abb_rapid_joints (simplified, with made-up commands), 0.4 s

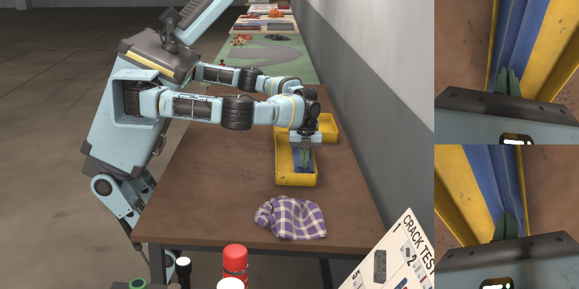R joints 114 19 -98 68 -88 81 -42, 609 -124 31, 1 0 -100, 100 1 1, 2. L joints 106 5 -83 56 79 -90 -40, 610 33 31, 0 -1 -100, -100 0 0, 4. Torso joints 415. Base. Camera 493 -1640 701, -12 92 -37, 99 12 -1
T_ROB_R: MoveAbsJ [114.1,19.1,-98.3,67.8,-88.2,80.9,-41.7], v10, fine, tool0;
T_ROB_R: g_MoveTo 2.0;
T_ROB_L: MoveAbsJ [106.1,5.1,-82.8,56.0,78.8,-89.5,-39.8], v10, fine, tool0;
T_ROB_L: g_MoveTo 4.2;
Set_torso [415.5];
Set_base [0.0,0.0,0.0];

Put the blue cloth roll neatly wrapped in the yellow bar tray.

T_ROB_R: MoveAbsJ [114.2,20.7,-98.5,71.7,-88.4,81.0,-38.9], v40, fine, tool0;
T_ROB_R: g_MoveTo 0.0;
T_ROB_L: MoveAbsJ [105.5,7.2,-82.8,61.1,78.5,-90.0,-36.8], v60, fine, tool0;
T_ROB_L: g_MoveTo 6.5;
Set_base [-0.2,0.0,0.0];
